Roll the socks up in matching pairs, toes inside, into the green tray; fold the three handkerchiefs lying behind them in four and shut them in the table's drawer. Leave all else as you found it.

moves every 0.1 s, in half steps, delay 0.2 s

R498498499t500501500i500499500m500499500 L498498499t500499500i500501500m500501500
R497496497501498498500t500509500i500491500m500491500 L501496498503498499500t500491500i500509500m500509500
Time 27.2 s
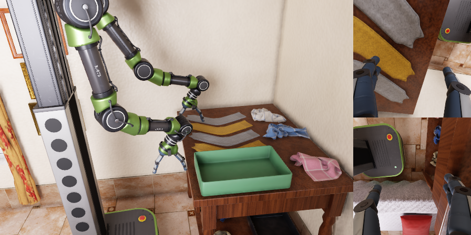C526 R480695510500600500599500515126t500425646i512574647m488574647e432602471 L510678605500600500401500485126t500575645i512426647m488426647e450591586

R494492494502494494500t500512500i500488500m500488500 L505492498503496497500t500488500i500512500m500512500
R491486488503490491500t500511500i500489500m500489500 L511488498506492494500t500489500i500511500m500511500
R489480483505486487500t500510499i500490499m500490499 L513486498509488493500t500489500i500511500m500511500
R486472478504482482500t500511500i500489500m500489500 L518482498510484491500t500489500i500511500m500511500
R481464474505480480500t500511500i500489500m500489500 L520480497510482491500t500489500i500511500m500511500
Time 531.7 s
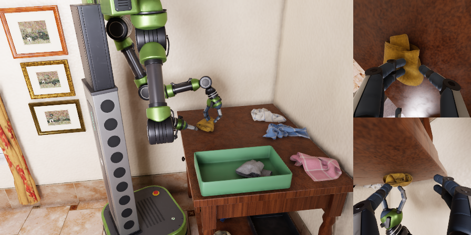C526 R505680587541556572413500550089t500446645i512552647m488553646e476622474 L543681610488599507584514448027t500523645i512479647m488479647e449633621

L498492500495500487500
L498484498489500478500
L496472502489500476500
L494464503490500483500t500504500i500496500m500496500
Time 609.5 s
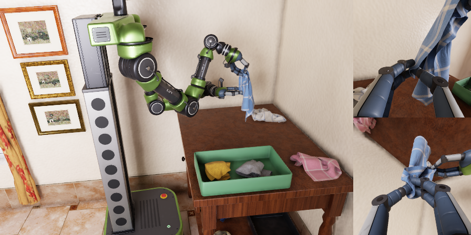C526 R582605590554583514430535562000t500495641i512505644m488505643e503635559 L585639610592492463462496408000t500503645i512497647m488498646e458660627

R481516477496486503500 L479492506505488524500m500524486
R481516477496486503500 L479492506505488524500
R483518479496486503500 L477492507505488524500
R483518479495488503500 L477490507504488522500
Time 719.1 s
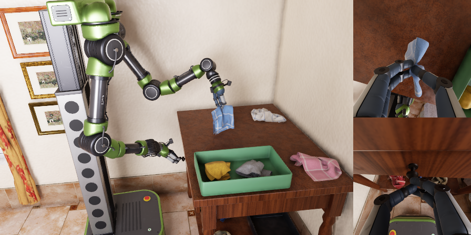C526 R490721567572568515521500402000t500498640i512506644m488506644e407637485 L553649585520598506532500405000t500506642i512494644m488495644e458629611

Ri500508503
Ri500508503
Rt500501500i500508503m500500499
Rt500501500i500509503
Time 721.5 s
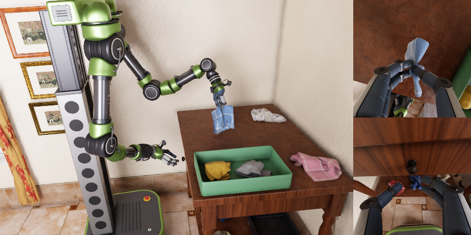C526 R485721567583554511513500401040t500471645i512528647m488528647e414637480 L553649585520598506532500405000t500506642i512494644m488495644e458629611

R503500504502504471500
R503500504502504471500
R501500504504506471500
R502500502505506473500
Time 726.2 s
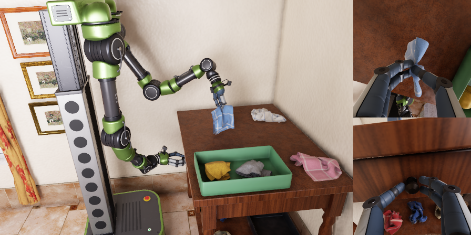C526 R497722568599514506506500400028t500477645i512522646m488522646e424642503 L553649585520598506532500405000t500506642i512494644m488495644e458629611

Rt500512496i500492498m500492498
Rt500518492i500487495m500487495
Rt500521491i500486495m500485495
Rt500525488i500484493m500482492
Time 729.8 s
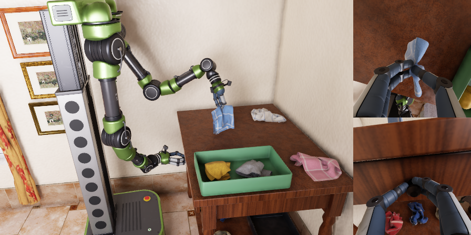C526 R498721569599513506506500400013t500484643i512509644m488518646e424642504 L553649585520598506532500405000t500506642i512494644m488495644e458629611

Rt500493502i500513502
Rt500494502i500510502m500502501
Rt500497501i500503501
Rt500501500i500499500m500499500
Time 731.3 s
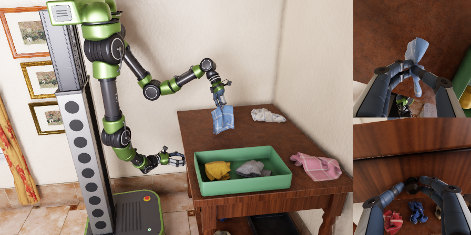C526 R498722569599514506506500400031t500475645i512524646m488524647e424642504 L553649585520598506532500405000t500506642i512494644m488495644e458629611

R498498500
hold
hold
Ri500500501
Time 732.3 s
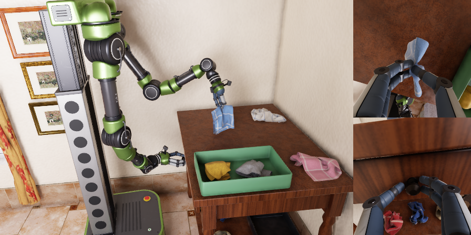C526 R498722569599514506506501400031t500476645i512523647m488524647e424642505 L553649585520598506532500405000t500506642i512494644m488495644e458629611

Rt500526488i500479492m500480492
Rt500526487i500479491m500479492
Rt500519492i500487496m500484495
Rt500520490i500486495m500482493
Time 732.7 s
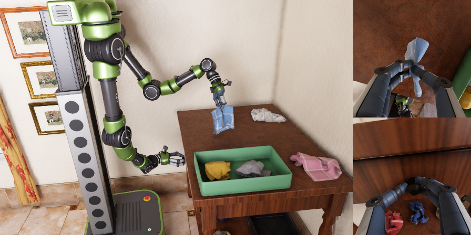C526 R499722569599514506506501400012t500485643i512513644m488516645e424642505 L553650585520598506532500405000t500506642i512494644m488495644e458629611

Ri500489496
Rt500521488i500487494m500482491
Rt500524487i500485494m500480491
hold
Rm500480491
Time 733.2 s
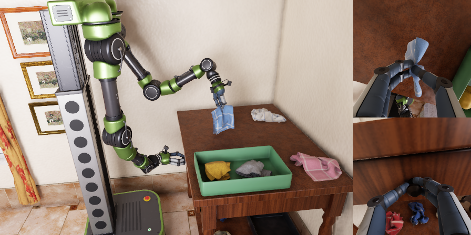C526 R499722569599514506506501400007t500487642i512510643m488513645e425642505 L553650585520598506532500405000t500506642i512494644m488495644e458629611

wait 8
R487500497
hold
R483500495
Ri500486494m500479490
R481500496i500484492m500480491
R478500494
R476500495
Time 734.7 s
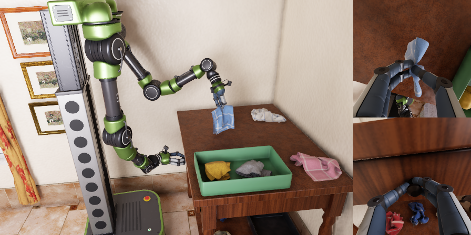C526 R499722569599514506505501400007t500487642i512509644m488513645e425642505 L554650585520598506532500405000t500506642i512494644m488495644e458629611

R476500495
R474500495
R474500495
R474500495
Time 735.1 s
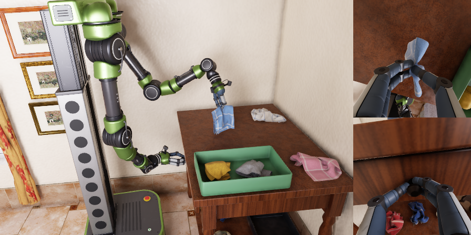C526 R498722569599514506505501400007t500488642i512509644m488513645e425642505 L554650585520598506532500405000t500506642i512494644m488495644e458629611

R474500495
R473500495
R470500494
R470500494
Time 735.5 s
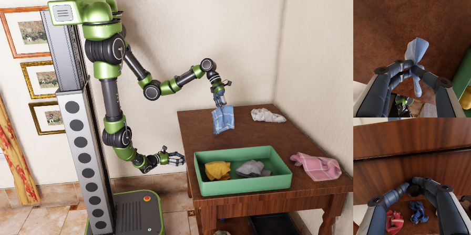C526 R497722569599514506505501400007t500488642i512509644m488513645e425642504 L554650585520598506532500405000t500506642i512494644m488495644e458629611

R470500494
R470500494
R468500494
R468500494
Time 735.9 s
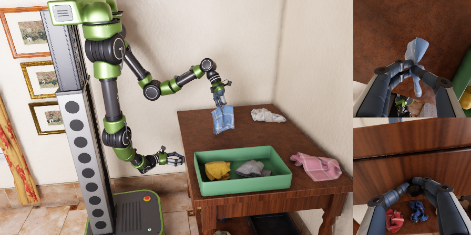C526 R495722569599514506506501400007t500487642i512509644m488513645e424642504 L554650585520598506532500405000t500506642i512494644m488495644e458629611

R468500494
R471500496
hold
hold
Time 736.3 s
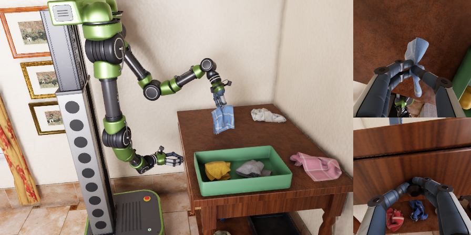C526 R492722569599514506506501400007t500487642i512509644m488513645e424642503 L554650585520598506532500405000t500506642i512494644m488495644e458629611

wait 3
B499500500
B497500500
B495500500
B493501500
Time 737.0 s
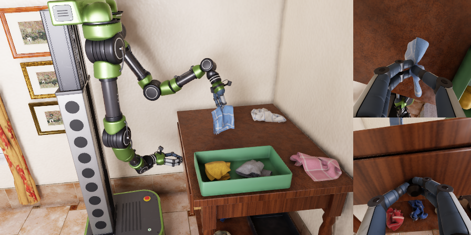C526 R492722569599514506506501400007t500488642i512509644m488513645e425642502 L554650585519598506532500405000t500506642i512494644m488495644e458629611

B491501500
R483500495 B489501500
B488501500
B487501500
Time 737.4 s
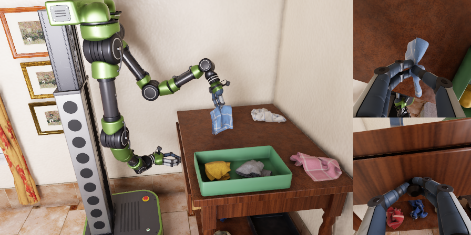C526 R489722569599514506506501400007t500488642i512509644m488513645e422642502 L551650585519598506532500405000t500506642i512494644m488495644e455629611

B485501500
B484502500
B484502500
B484502500
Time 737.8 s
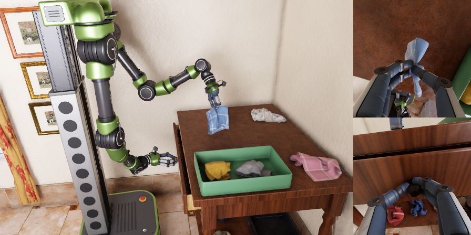C526 R484722568599514506506501400007t500488642i512509644m488513645e416642502 L545650584519598506532500405000t500506642i512494644m488495644e450629610

B483501500
B483501500
B484501500
B485502500
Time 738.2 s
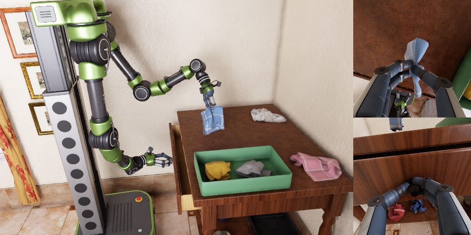C526 R477722568599514506505501400007t500488642i512509644m488513645e409642501 L538650584520598506532500405000t500506642i512494644m488495644e443629610

B486502500
B486501501
B488501501
B489501500
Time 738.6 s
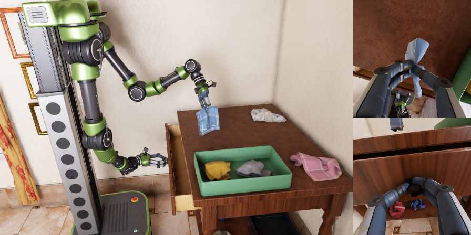C526 R470722567599514506505501400007t500488642i512509644m488513645e403642501 L532650584520598506532500405000t500506642i512494644m488495644e437629610

B491501500
B493500500
B496500500
B497500500
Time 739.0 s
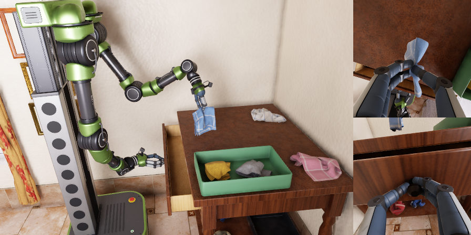C526 R465722567599514506506501400007t500488642i512509644m488513645e398642501 L527650583520598506532500405000t500506642i512494644m488495644e432629609

hold
hold
hold
hold
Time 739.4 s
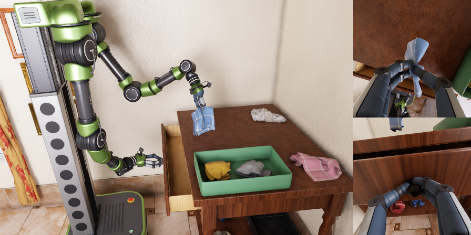C526 R464722567599514506506501400007t500488642i512509644m488513645e397642501 L526650583519598506532500405000t500506642i512494644m488495644e430629609

R498498500500500500500
hold
R496498501
hold
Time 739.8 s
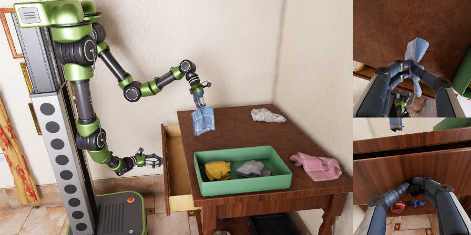C526 R464722567599514506506501400006t500488642i512509643m488513645e397642501 L526650583520598506532500405000t500506642i512494644m488495644e430629609

hold
hold
hold
hold
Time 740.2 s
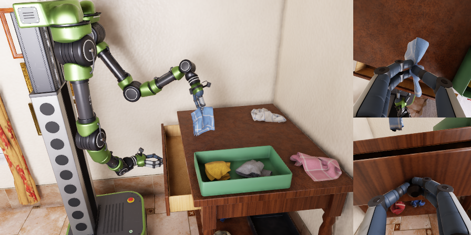C526 R464722567599514506506501400005t500489642i512508643m488512645e397642501 L526649583520598506532500405000t500506642i512494644m488495644e430629609

hold
hold
Ri500485494
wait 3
B498500500
B496500500
B494501500
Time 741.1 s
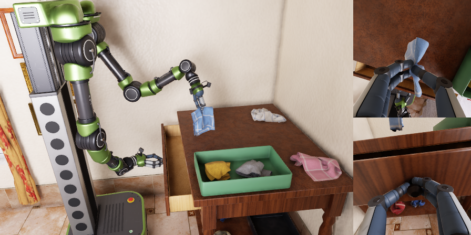C526 R464722567599514506506501400005t500489642i512508643m488512645e397642501 L526650583520598506532500405000t500506642i512494644m488495644e431629609

B493501500
R494498501500500500500 B501500500
hold
hold
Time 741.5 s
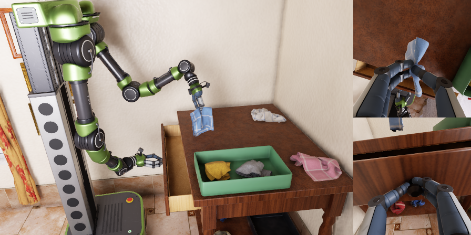C526 R463722567599514506505501400005t500489642i512508643m488513645e395642501 L524650583519598506532500405000t500506642i512494644m488495644e428629609

hold
hold
hold
hold
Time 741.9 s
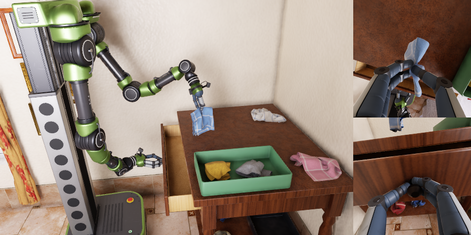C526 R464722567599513506506502400004t500489642i512508642m488512645e396642501 L525650583520598506532500405000t500506642i512494644m488495644e430629609

hold
hold
hold
R498498500500500500500
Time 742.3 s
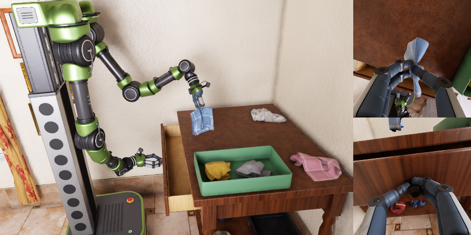C526 R464722567599513506506502400004t500489642i512508642m488512645e396642501 L525649583520598506532500405000t500506642i512494644m488495644e430629609

hold
hold
hold
hold
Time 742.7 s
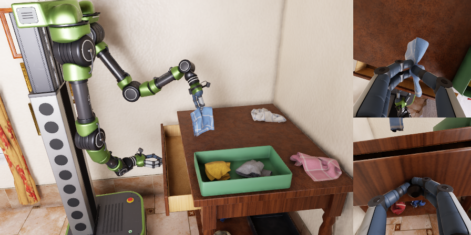C526 R464722567599513506506502400004t500489642i512508642m488512645e396642501 L525649583520598506532500405000t500506642i512494644m488495644e430629609

hold
hold
hold
hold
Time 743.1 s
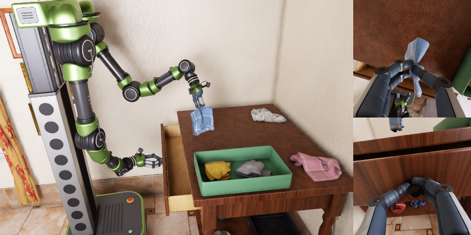C526 R464722567599513506506502400004t500489642i512508642m488512645e396642501 L525649583520598506532500405000t500506642i512494644m488495644e430629609

hold
hold
hold
hold
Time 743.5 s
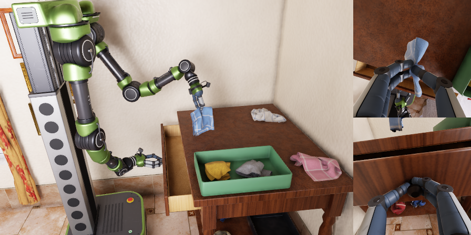C526 R464722567599513506506502400004t500489642i512508642m488512645e396642501 L525649583520598506532500405000t500506642i512494644m488495644e430629609

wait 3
R494498501
R492498500
R490498500
R485498499
R484498499
R480500500
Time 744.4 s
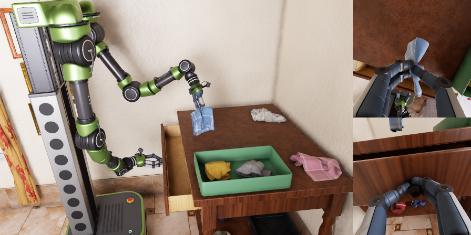C526 R464722567599513506506502400004t500489642i512508642m488512645e396642501 L525650583520598506532500405000t500506642i512494644m488495644e430629609

R477500499t500523487i500484493m500480490
R475500499
R473500497
R473500499
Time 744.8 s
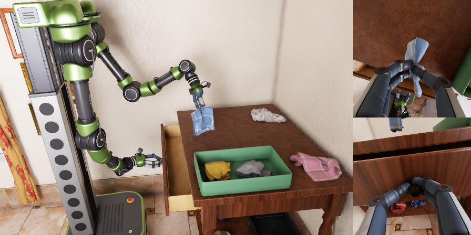C526 R463722567599513506506502400004t500489642i512508643m488513645e396642501 L525650583519598506532500405000t500506642i512494644m488495644e430629609

R473500499
R473500497
R471500498
R471500498
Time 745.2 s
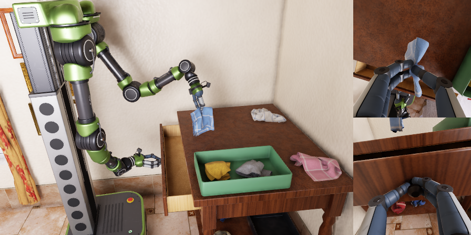C526 R462722567599513506506502400004t500489642i512508643m488513645e396642501 L525650583520598506532500405000t500506642i512494644m488495644e429629609

R469500498
R469500498
R469500498
R469500498
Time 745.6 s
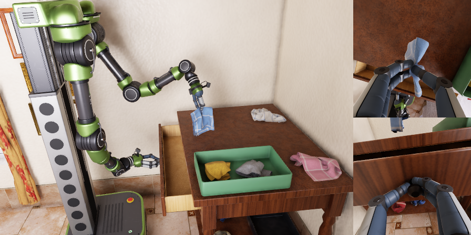C526 R459722567599513506506502400004t500489642i512508643m488513645e397642500 L525650583520598506532500405000t500506642i512494644m488495644e429629609

R469500498
R469500498
hold
hold
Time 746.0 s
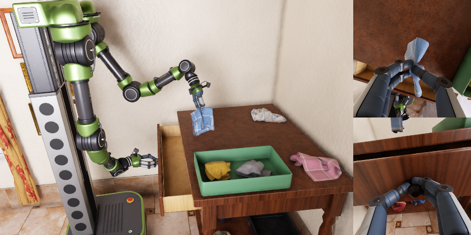C526 R457722567599513506506502400004t500489642i512508643m488513645e397642500 L525650583520598506532500405000t500506642i512494644m488495644e429629609

hold
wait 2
B499500500
B497500500
B494500500
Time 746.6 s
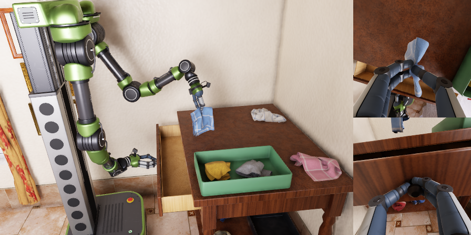C526 R456722567599513506506502400004t500489642i512508643m488513645e397642500 L525650583520598506532500405000t500506642i512494644m488495644e429629609

B492501500
B490501500
B488501500
B487501500
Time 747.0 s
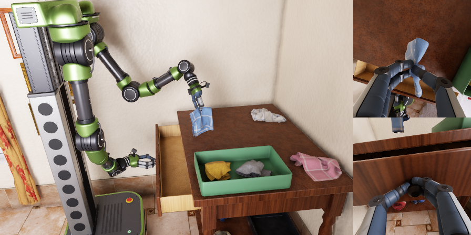C526 R454722567599513506506502400004t500489642i512508643m488513645e395642499 L523650583519598506532500405000t500506642i512494644m488495644e427629609

B486501500
B485501500
B483501500
B483501500
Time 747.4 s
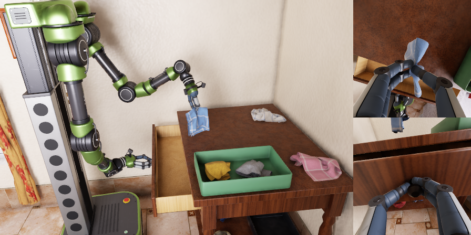C526 R449722566599513506506502400004t500489642i512508643m488513645e390642499 L518650583520598506532500405000t500506642i512494644m488495644e422629609

B484501500
B485502500
B485502500
B486501500
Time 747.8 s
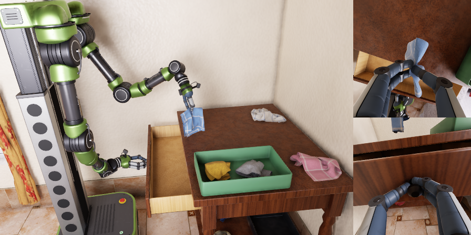C526 R442722566599513506506502400004t500489642i512508643m488513645e383642499 L511649582520598506532500405000t500506642i512494644m488495644e415629608

B488500500
B490501500
B492501500
B494501500
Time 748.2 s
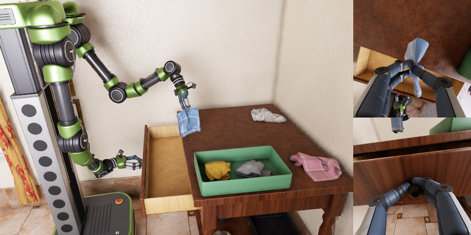C526 R436722565599513506506502400004t500489642i512508643m488513645e377642498 L505650582520598506532500405000t500506642i512494644m488495644e410629608

B496500500
hold
hold
hold
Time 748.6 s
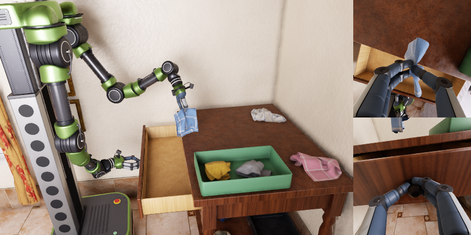C526 R433722565599513506506502400004t500489642i512508643m488513645e375642498 L502650582520598506532500405000t500506642i512494644m488495644e407629608

R498498500500500500500
hold
hold
hold
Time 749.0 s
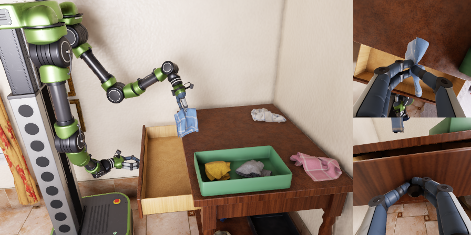C526 R433722565599513506506502400004t500489642i512508643m488512645e375642498 L502650582520598506532500405000t500506642i512494644m488495644e407629607

hold
hold
hold
hold
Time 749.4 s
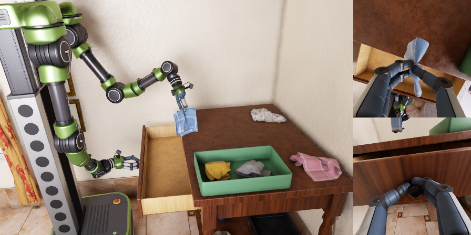C526 R433722565599513506506502400004t500489642i512508643m488512645e374642498 L502649582520598506532500405000t500506642i512494644m488495644e407629607

hold
hold
hold
hold
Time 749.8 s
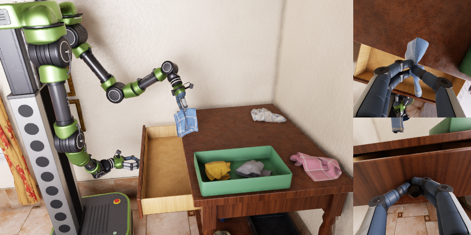C526 R433722565599513506506502400004t500489642i512508643m488512645e374642498 L502649582520598506532500405000t500506642i512494644m488495644e407629607

hold
R500498500t500512494i500492497m500490496
R504498501t500499500i500499500m500499500
R506498501t500498500i500501500m500501500
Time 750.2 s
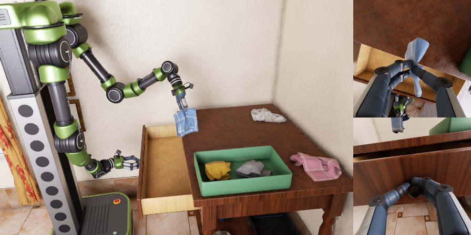C526 R433722565599513506506502400004t500489642i512508643m488512645e375642498 L502649582520598506532500405000t500506642i512494644m488495644e407629607

R508498500t500499500
Rt500499500i500502500m500502500
Rt500497501i500504501m500504501
Rt500488503i500514504m500512502
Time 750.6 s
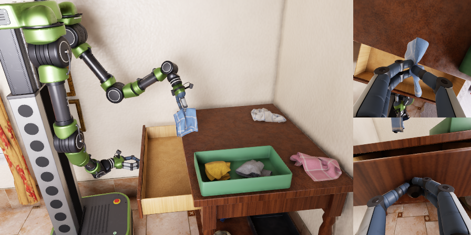C526 R433722565599513507506502400006t500488641i512508642m488513644e374642498 L502649582520598506532500405000t500506642i512494644m488495644e407629607

R506498501t500483504i500518505m500515502
Rt500480505i500522506m500516503
Rt500480505i500523506m500514503
Rt500481504i500522505m500510502
Rt500480503i500524504m500510501
